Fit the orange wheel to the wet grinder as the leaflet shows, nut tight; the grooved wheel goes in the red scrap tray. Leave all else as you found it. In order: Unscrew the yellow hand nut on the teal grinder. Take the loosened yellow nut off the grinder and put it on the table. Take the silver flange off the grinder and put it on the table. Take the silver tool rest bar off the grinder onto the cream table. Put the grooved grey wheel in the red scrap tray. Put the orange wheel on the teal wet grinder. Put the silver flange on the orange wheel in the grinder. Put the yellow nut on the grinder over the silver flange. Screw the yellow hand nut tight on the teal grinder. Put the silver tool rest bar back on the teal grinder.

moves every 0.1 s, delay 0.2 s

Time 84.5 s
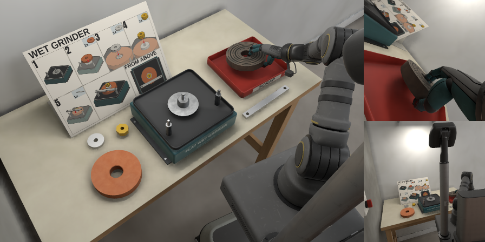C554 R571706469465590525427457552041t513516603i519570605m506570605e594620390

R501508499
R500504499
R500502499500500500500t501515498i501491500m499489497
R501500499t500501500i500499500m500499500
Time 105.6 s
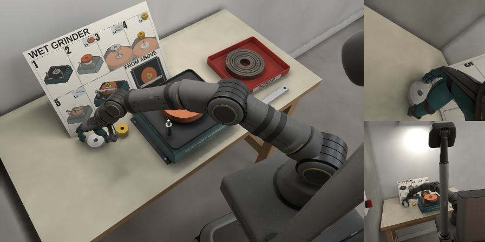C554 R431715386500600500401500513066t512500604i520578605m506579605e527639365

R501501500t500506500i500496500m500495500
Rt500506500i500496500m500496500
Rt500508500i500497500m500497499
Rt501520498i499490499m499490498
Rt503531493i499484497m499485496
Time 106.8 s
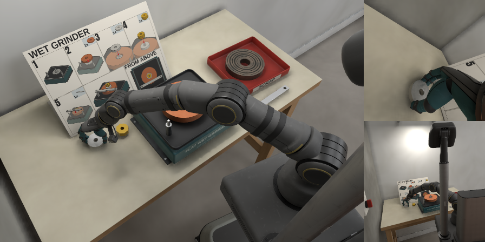C554 R431715386500600500401500513046t513510604i520568605m505568605e527640365

R501476501t500505500m501497500
R501481501t500508499m501496499
R501488501t501512499i500495500m500495499
Rt501515498i499493499m500493498
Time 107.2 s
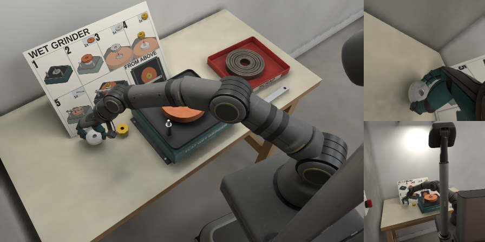C554 R431709386500600500401500513047t512508605i520568605m505568606e529636364

hold
Rt500512499m500494499
Rt500511499i500495500m500495499
R501498500t500509499i500496500m500496499
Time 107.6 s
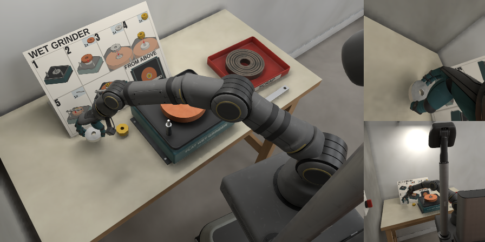C554 R431706386500600500401500513046t513509604i520568605m506568605e529635364

R504495500500500499500t500508499
R508491501500500498500
R517486503499500495500
R527482504499500493500t501510499
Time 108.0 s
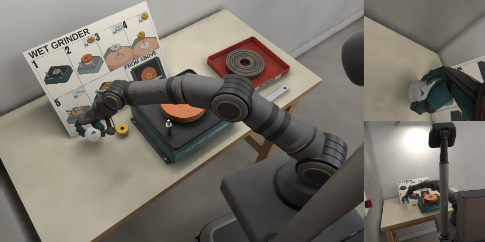C554 R431705386500600500401500513047t512509604i520568606m505568605e529635364

R538476506498500490500
R547473507498500488500
R554472509498500487500t500509500
R556472511498500488500
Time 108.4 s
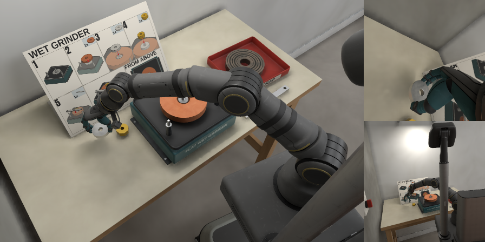C554 R439700387508600499401508513047t512509604i520568606m505568605e533628364

R557472512499500489500
R558472514499500491500
R558472515t501511499i499495499m500494499
R558472517499500498500t501512499i499494499
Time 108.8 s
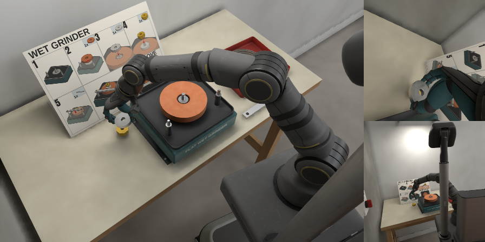C554 R458690390521598497403521512047t512509604i520568606m505568605e544616364

R558474520500500502500
R558476522500500506500t501511499
R556481525501500510500i499495500
R553486525501500513500t501510499m500495499
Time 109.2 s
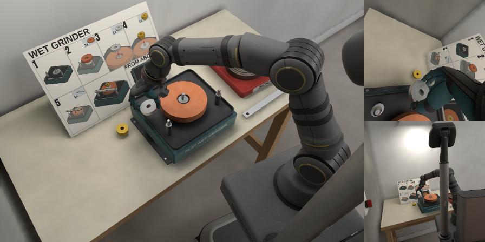C554 R478681396524597497404524512046t512509605i520568605m505568605e558606361

R545492523502500514500
R536497520502500513500t500510499
R524501515501500510500
R515503511501500507500
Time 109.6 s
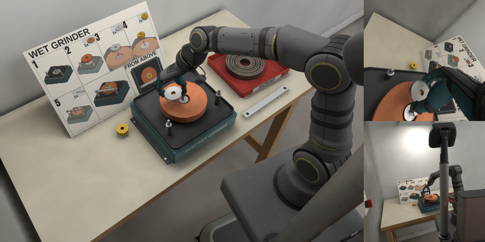C554 R495676404510599499401510512047t513509604i520568605m505568605e572600355

R508503506
hold
hold
hold
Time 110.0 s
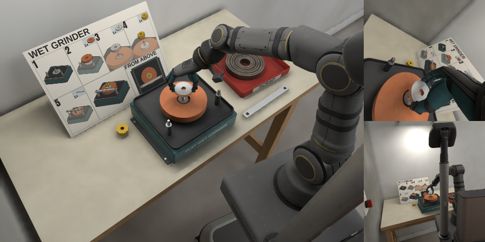C554 R502677408500600500401500512047t512509604i520568605m505568605e575599354

hold
hold
R500500500
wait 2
R500501501
R499503501
R499505501
R499507500
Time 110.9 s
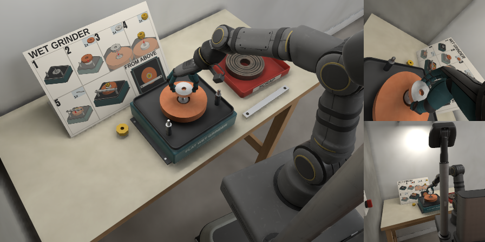C554 R502677408500600500401500512047t512509604i520568605m505568605e575599354

R500509500
R500511500500500499500
R500512501
R500513501
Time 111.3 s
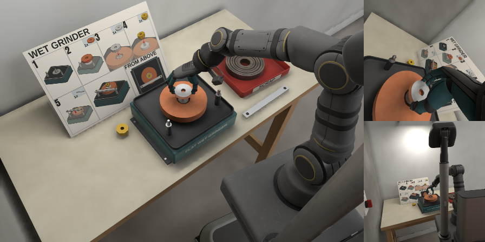C554 R501680408500600500401500512047t512509604i520568605m505568605e575599355

R500513501
R501511501t500507500i500497500m500497500
R501509500t500503500i500499500m500499500
R500506500t500499500i500501500m500501500
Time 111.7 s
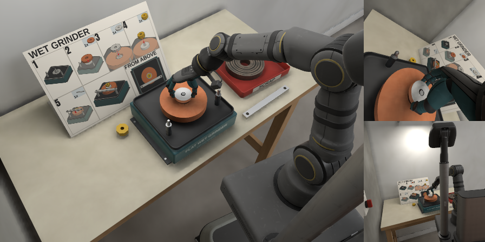C554 R501684408501600500401501512047t512509604i520568605m505568605e573600357

R500503500t500499500i500501500m500501500
Rt500498500i500502500m500502500
Rt500498500i500503500m500503500
Rt500495500i500507500m500507500
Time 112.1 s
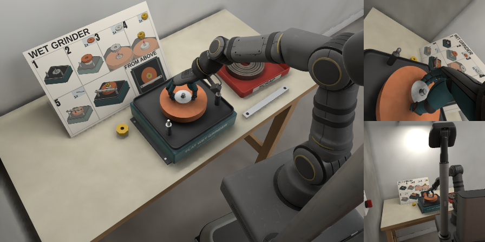C554 R501687408501600500401501512050t512507604i520569606m505569605e573600358

Rt500493500i500509500m500511500
Rt501495500m500511500
Rm500509500
hold
R500498501
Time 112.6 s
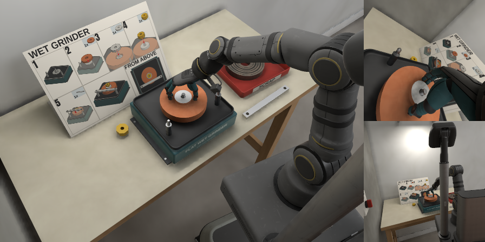C554 R501687408501600500401501512065t512501605i520578606m505579605e573600358

R500494501m500501500
R500488501m500498500
R498483500t500503500i500498500
R491479498t500505500i500496500m500492500
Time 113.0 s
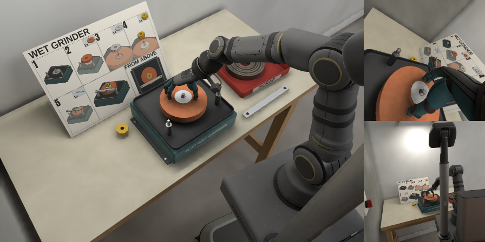C554 R501686408501600500401501512069t513500605i520579606m505583605e573600358

R482479496500499500500t500505500m500489500
R470483493500498501500t500505500i500496500m500495500
R460491490500497501500t500504500i500496500m500495500
R451500488500496501500i500496500
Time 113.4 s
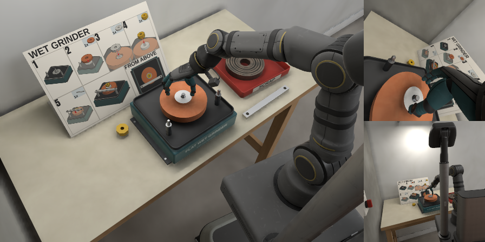C554 R498680408501600500401501512059t513504605i520576606m505576605e573600356

R446508487500495500500t500504500i500499500
R444516486500495500500t500512499i499495500m500494499
R444522486500496501500t500502500i500499500m500498500
R447527487500496501500t500497500m500501500
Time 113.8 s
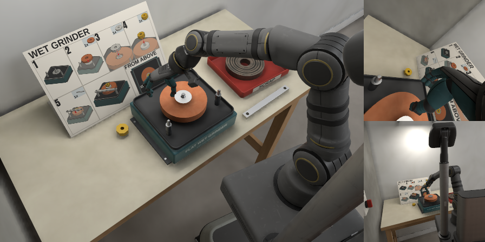C554 R483678403501600500400501507051t513508605i520572606m505571605e567602361

R451532488500496501500
R458538490500497501500e463528511
R465542491500497501500
R474542493
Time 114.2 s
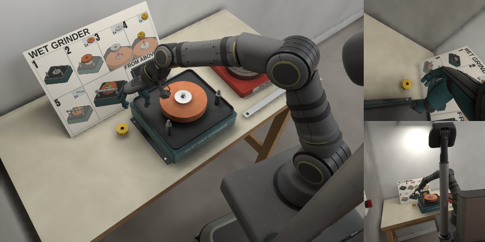C554 R464687399501600500400501502048t513510604i520570606m505570605e554610367

R482539496
R490530498
R494521499
hold
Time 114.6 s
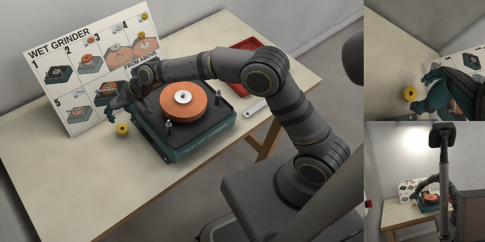C554 R453701396501600500400501500050t513508604i520571606m505571605e543620370

hold
R501500501
hold
hold
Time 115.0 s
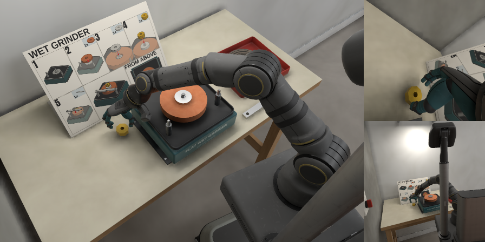C554 R452707395500600500400500500050t513508604i520571606m505571605e541623371

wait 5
R501501501500498500500
R501503501500497500500
R502508500500496500500
R502511500500496500500
R501513500
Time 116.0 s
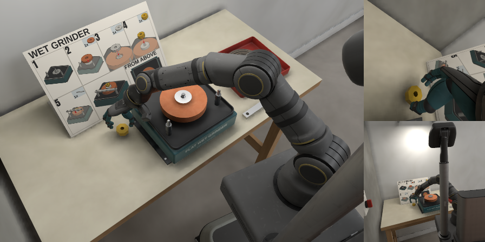C554 R452707396500600500400500498050t513508604i520571606m505571605e541623372

R501513500
R501510500
R501506500t500503500i500498500m500497500
R500503501t500505500i500495500m500495500
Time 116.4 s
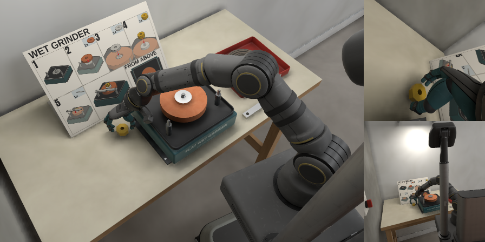C554 R452712395500600500400500494050t513508604i520571606m505571605e541626374

Rt500505500
Rt500505500i500495500m500495500
R501500500t500504500i500495500m500495500
Rt500504500
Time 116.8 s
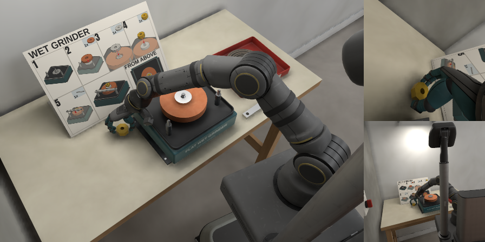C554 R452714395500600500400500494042t513512604i520567606m505567605e540627374

Rt500507499i500496499
Rt501521495i499490498m500492497
R501499501t503533489i498484496m499486495
R501495501t503529490i498485496
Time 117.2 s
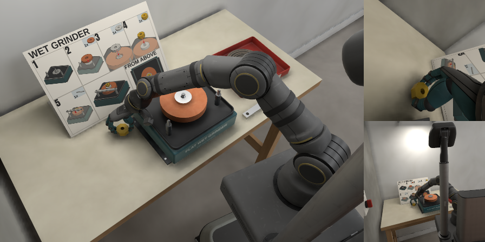C554 R452714395500600500400500494035t513515604i520563605m505563605e540627374

R501489501t503527492
R501481500t502523493i499487497m500488496
R501475500t502520495i499488498m500490498
R501476500t501516496i500491498m500492498
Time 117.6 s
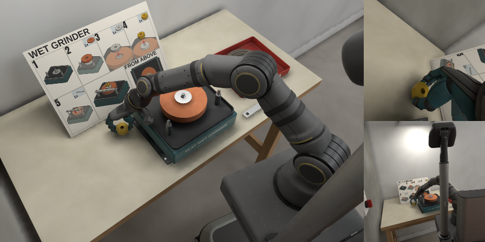C554 R452712396500600500400500494033t513517604i520563605m505562605e541626374

R501481500t501512498i500493499m500494499
R501488501t500509498i500494499m500495499
Rt500508499i499495499m500496499
hold
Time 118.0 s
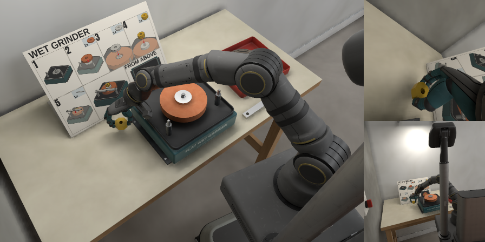C554 R452705395500600500400500494034t513516604i520563605m505563605e542623372

Rt501512498i499494499m500494499
Rt502516497i499492499m500493498
R501499500500499500500t502517497
R503495501500498500500m500493498
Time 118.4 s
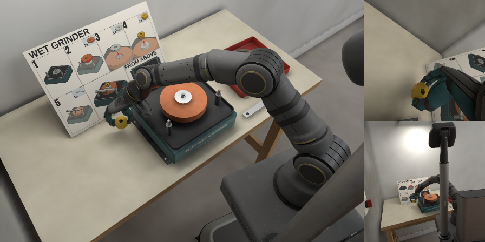C554 R452704396500600500400500494034t513515604i520562605m505562605e542622372

R505489501500496499500t501515497
R510479503500493498500
R515471504500490496500t500513498i500493499m500494499
R521465506500486495500t500512498m500495499
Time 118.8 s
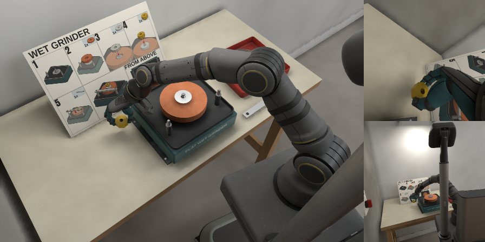C554 R453702396501600500400501491034t513516605i520562605m505562605e543622372

R525463506501482494500t500511498i500494499
R529466508501480494500
R530471508501479495500t501510498i499495499
R531476508501478495500
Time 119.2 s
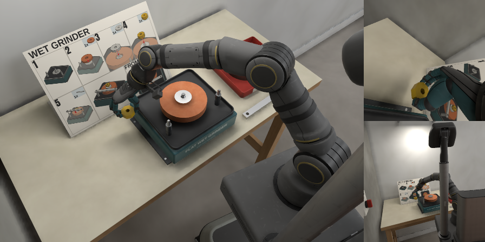C554 R460690397507600502404507474034t513516605i520562605m505563605e547618372

R532480508501478496500m500496498
R532482508501478497500t501512498i499494499m500495498
R532485508500478499500t501514497i499493499m500494498
R532486508500478500500t502516497i499492499m499493499
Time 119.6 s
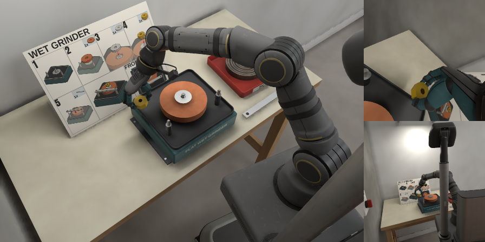C554 R471682400511599506414512451035t513515604i520562605m506563605e552616374

R533487508499477500500m499492498
R533488509498478501500
R533489509497478501500t501515497m500493498
R532490509497478502500t501514497m500494498
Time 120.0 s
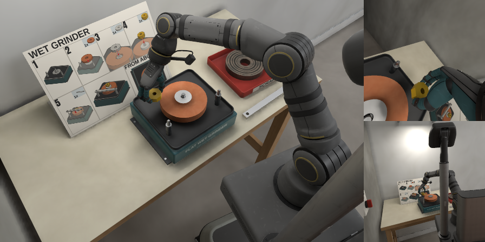C554 R481677403509599509430513430034t513516604i520563606m505562605e557614376

R532491508496478503500t500513498i500493499
R531494508495479503500t500512498
R529496508494480503500m500495499
R525500507494483502500t501512498i499494499e502506508
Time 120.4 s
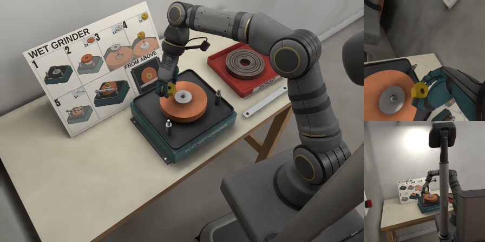C554 R492674406503600507450508414034t513516605i520562606m505562605e561614378

R520503506495486501500
R514505504497491501500t501511498
R508505503498492500500
R505503502499485500500
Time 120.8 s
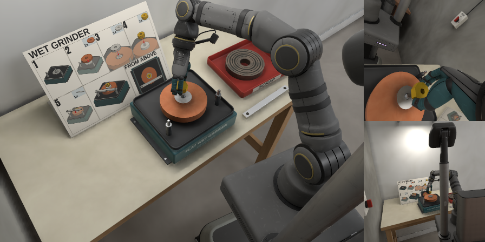C554 R500674408500600501468501405034t513516605i520562606m505562605e562615381

R502501501499474500500
R501500500500465500500
R500500500500464500500
R500500500500474499500
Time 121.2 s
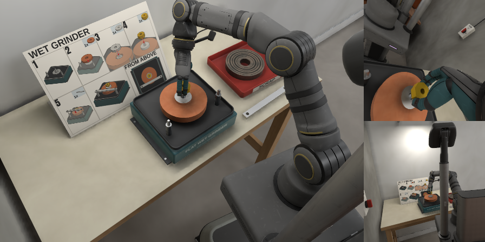C554 R502675409499600500490500401034t513515605i520562606m505562605e560618383

hold
hold
hold
hold
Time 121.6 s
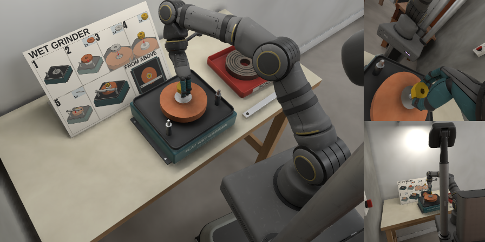C554 R502676409500600500518500402034t513515605i520562606m505562605e554624385

hold
R501500500
R501502501
R501504501500500501500
R501507501
R501508500
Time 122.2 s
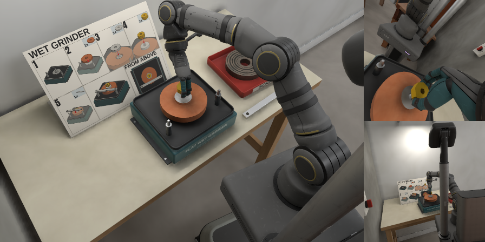C554 R502676409500600500518500402034t513515605i520562606m505562605e554624385

R501509500
R501508500
R501505500500504500500t501514497i500493498m500494498
R501503500500523500500t501524493i499488497m500489496
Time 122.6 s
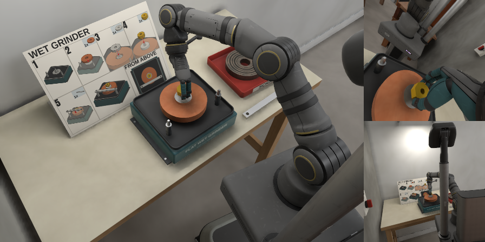C554 R502679409500600500518500402034t513515605i520562606m505562605e555624385

R500501500500544500500t502531490i499485496m500486495
R500500500500560500500t503533488i498484496m499485495
R500500500500566500500
R500500500500568500500t504531489i498485496
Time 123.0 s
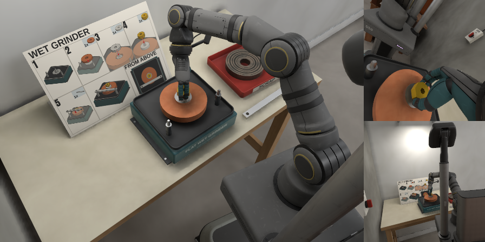C554 R502680409500600500486500401033t512516604i520561605m506562605e558621385

R500500500499569500500t504529491i499486497m500486496
R501500501499569500500t503527492i499487497m500488496
R501500501500568500500t503525493i499489498m500489497
R501500500500568500500t503522494i499490498m499490497
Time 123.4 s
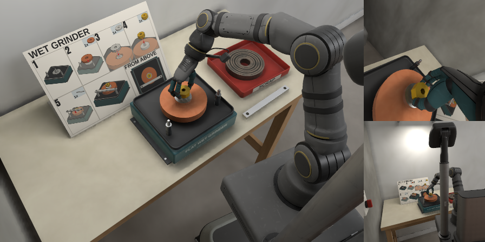C554 R502680409500600500418500442033t512516604i520561605m506562605e570608374

R501500500500566500500t503520495i499491498m499491497
R502500500500557500500t503519495
R502500500501546500500t504518496
R501500500501538500500t504520495i498488498m500488497
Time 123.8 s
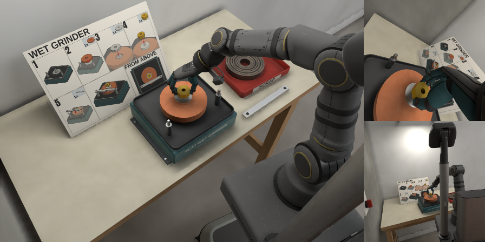C554 R502680409500600499402501519033t512517604i520562605m505563605e575600357

R501500500500535499500t504525493i498485497m499486496
R501500500500534499500t503526491i498484496m499485495
R500500500500534499500t503526492
R500500500501535499500
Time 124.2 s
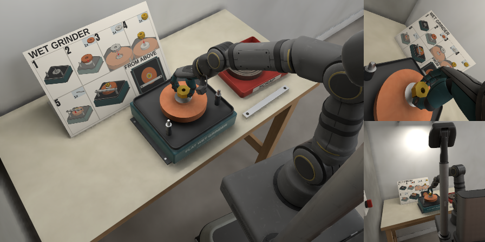C554 R502680409500600499422501563033t514518604i520563605m505563605e577598349

R501500500501538499500
R501500500501548499500
R501500501501559499500t502524493i499485497m500486496
R501499501501566499500
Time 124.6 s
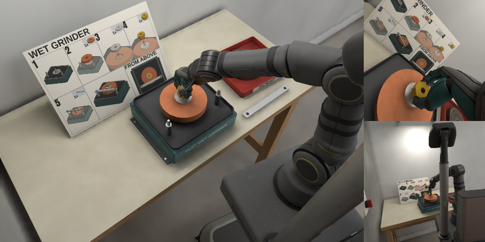C554 R502680408499600498456501590033t514518604i520563605m505563605e576598348

R501499501502568498500
R501499501501569498500
R501499500501569498500
R501499500500568499500t501523493i498488497m499488496
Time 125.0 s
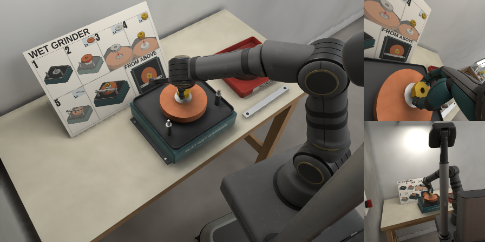C554 R502680409499600499531501595033t514517604i520563605m506563605e566601355

R501499500500568499500t501522494m499489497
R501499500500568499500
R501499500500563499500t501515497i499493499m500493498
R501499500500549499500t500504500i500498500m500498500
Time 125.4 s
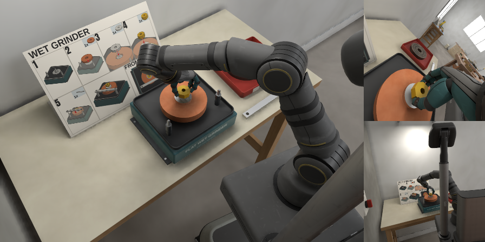C554 R502680409499600500591501541033t513516605i520562605m505562605e551611364

R501499500500532499500t500499500i500501500m500501500
R501499500500517500500t500499500i500501500m500501500
Rt501499500i500502500m500502500
R501500500t501498500i500503500m500502500
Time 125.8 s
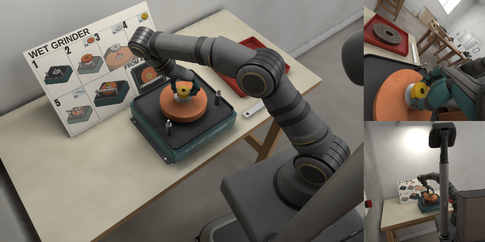C554 R502680409500600500599500487037t513514605i520563605m505564605e543621371

Rt501493500i500507500m500506500
Rt500493500m500506500
Rt499496500m500504500
Ri500501500
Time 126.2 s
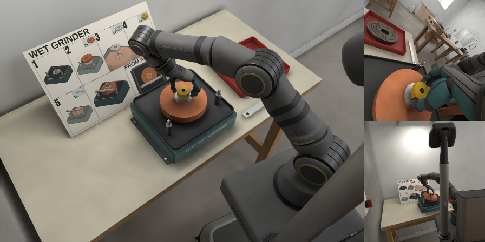C554 R502680408500600500599500483046t514510605i520569606m505568605e542622371

R501500501500493500500
R501500501500474500500
R501499500500454500500
R501499500500441500500
